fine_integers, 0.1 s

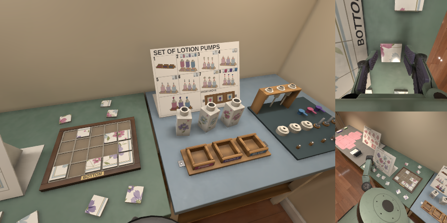R 448 610 25, 0 0 -100, -100 -8 0, 62. Base. Camera 237 -19 513, 72 -17 -68, -23 -97 0
44841,61024,2522,23034,-21318,-4,6163,0,0,0

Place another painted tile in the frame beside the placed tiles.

44831,61021,2331,23038,-21329,4,4360,0,8,0
